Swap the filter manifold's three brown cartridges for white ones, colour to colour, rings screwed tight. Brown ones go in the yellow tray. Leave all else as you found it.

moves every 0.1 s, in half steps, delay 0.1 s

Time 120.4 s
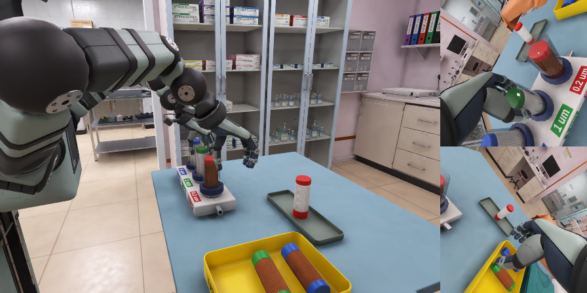C519 R508558385500600500593500536053t513506605i517572605m503572606r490573602e454503317 L484574458499600501400499499052t513492604i518428605m503428605r490435602e411504500

Lt501502500i500497500m500497500r500496500
Lt500507500i500494500m500493500r500492500
Lt500506500i500495500m500495500r500491500
Lt500503500i500498500m500498500r500493500
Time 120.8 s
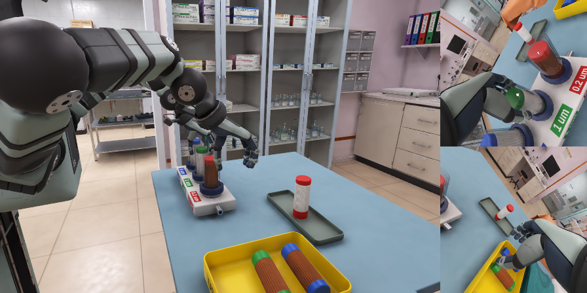C519 R508558385500600500593500536053t513506605i517572605m503572606r490573602e454503317 L484574458499600501400499499062t513497605i518423605m503422605r489428602e411504500

Li500501500m500501500
Lt500499500i500503500m500502500
Lm500502500
Lm500502500
hold
L498494501t500502500i500498500m500499500r500498500
L498474501t500504500i500495500m500495500r500495500
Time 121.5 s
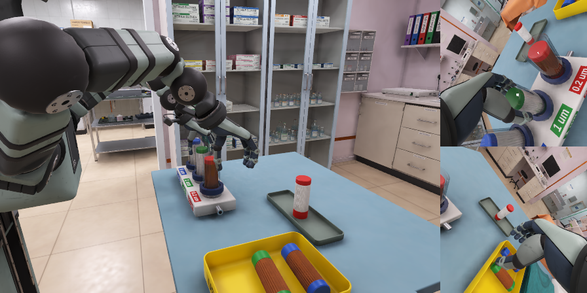C519 R508558385500600500593500536053t513506605i517572605m503572606r490573602e454503317 L484574458499600501400499499059t513497605i518425605m503425605r489424602e411504500

L498450501
L499436498500502500500m500497500
L502434490500504500500
L510448464500508500500
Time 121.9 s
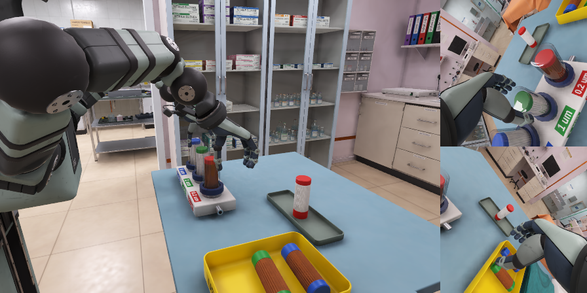C519 R508558385500600500593500536053t513506605i517572605m503572606r490573602e454503317 L484564457499600501400499500068t513501605i518420605m503420605r489420602e408498498

L519466438500512500500
L527486416500516500500
L530498410499518498500e547506445
L525504422499514498500e541512452
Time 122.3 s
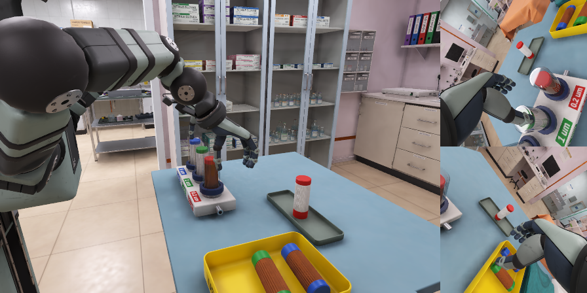C519 R508558385500600500593500536053t513506605i517572605m503572606r490573602e455503317 L489558443499600501401499510068t513501605i518420605m503420605r489420602e414496487

L517504443499508498500
L508502470
hold
hold
